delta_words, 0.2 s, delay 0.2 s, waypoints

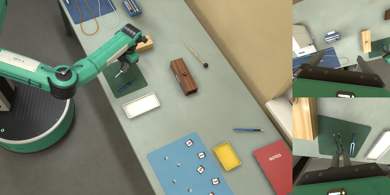R -67 1308 834, -18 97 -19, 74 1 -67, 14. L -36 1089 1187, 0 100 0, -1 0 -100, 110. Camera 1377, 3 89 46, 100 -3 0

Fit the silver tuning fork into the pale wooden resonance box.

R right 10 up 60 away 40 tipaway 21 ccw 16 tipright 14 close 14 L near 1 tipaway 0
